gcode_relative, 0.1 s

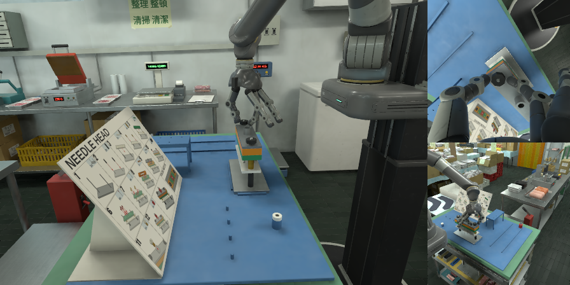R 440 -36 192, 0 0 -100, -76 65 0, 35, tips 0 -31 176, 30 121 160, 0 28 178, -30 122 160. Base. Camera 541 902 458, 1 -94 -35, -100 0 -3

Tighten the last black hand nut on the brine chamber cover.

G91 G1 X-0.8 Y-0.5 Z-0.2 A0.0 B0.0 C10.2 S36.0
M100 (index) 0.0 1.1 -0.6
